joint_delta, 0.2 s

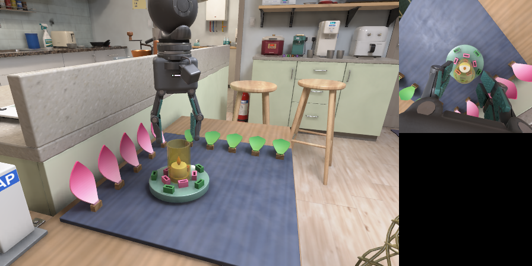R joints 138 -3 27 93 -21 -50 109, 759 40 148, 0 0 -100, 95 30 0, 62. Torso joints 474. Base. Camera 652 509 331, 12 -92 -37, -99 -13 1

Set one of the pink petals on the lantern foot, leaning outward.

R495483498439524458531500 T499 B500500500
